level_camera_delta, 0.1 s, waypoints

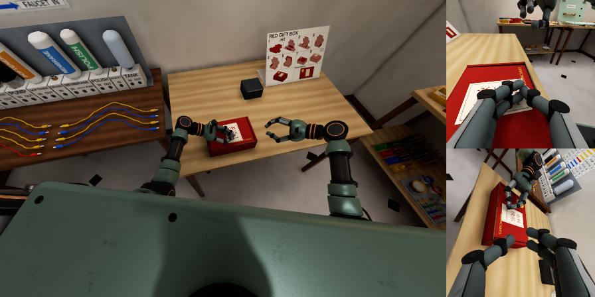R 205 546 381, -81 45 38, -14 -77 63, 18, tips 0 -18 145, 12 17 146, -12 17 146. L 40 632 396, 91 41 2, 2 0 -100, 0, tips 0 7 145, 12 -3 146, -12 -2 146. Base. Camera 738, 0 89 46, 100 0 0

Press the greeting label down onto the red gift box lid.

R500499500502500500501t500500500i500500500m500499500 L501486499500500499500t500498499i500502499m500501499 B501500500
